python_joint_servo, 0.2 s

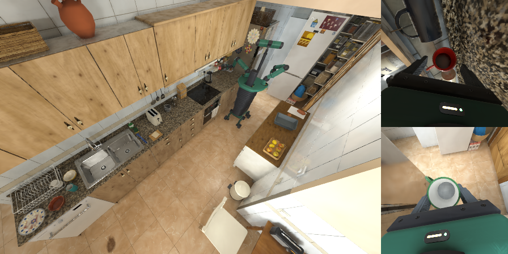R joints 69 41 89 130 -85 41 68, 512 -169 222, 54 3 -84, 8 -100 2, 72. L joints 88 59 28 98 47 -66 15, 152 838 137, -33 87 -36, -46 -49 -74, 98. Torso joints 743. Base. Camera -2478 -706 1690, 43 43 -80, 70 -71 0
right.servo_j([1.202, 0.708, 1.548, 2.277, -1.488, 0.722, 1.194])
right.gripper.move(0.072)
left.servo_j([1.538, 1.038, 0.494, 1.707, 0.827, -1.154, 0.262])
left.gripper.move(0.098)
torso.move(0.743)
base.move(0.000, 0.000, 0.000)

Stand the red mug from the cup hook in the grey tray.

right.servo_j([1.204, 0.706, 1.551, 2.278, -1.488, 0.722, 1.195])
right.gripper.move(0.063)
left.servo_j([1.540, 1.038, 0.493, 1.707, 0.823, -1.150, 0.263])
